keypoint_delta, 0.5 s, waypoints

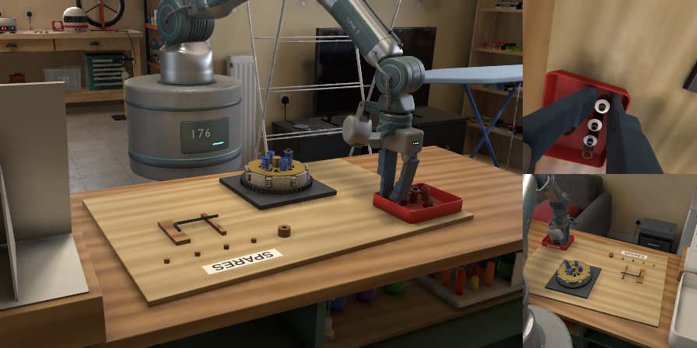R 275 386 1034, 0 100 -1, -50 1 86, 20. Base. Camera 431, 0 32 95, 100 -1 0

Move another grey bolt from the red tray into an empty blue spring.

R486470505497500504502500496 B500500500
